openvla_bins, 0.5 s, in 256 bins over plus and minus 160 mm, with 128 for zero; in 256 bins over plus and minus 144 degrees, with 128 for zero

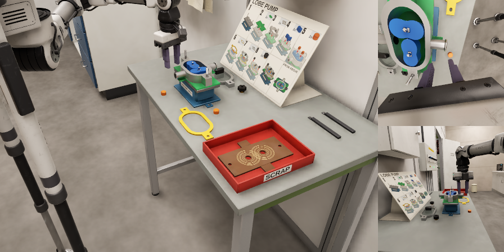R -61 -229 1186, 3 81 59, -71 43 -56, 36. Camera 633, -3 -81 -58

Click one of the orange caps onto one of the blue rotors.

103 166 149 128 121 123 83
